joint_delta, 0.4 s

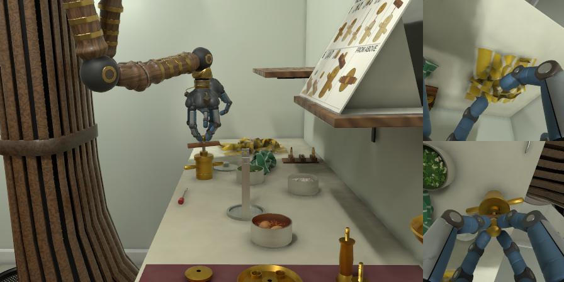R joints -75 9 22 92 -3 -101 -99, 370 193 941, 0 0 -100, -88 47 0, 20, tips 0 -20 177, 21 0 177, 1 20 177, -20 0 177. L joints -15 -21 48 117 10 -84 -42, 378 569 969, 21 22 -95, -95 26 -15, 33, tips 0 27 163, 143 0 160, 0 -26 163, -146 0 158. Torso joints 646. Camera 588 -1238 1209, -13 97 -19, 99 13 -2

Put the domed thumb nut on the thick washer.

R487503515496496498803485t500509495i486501493m501487493r513497493 L500500500500500499500499t500500500i503500497m500500500r501500500
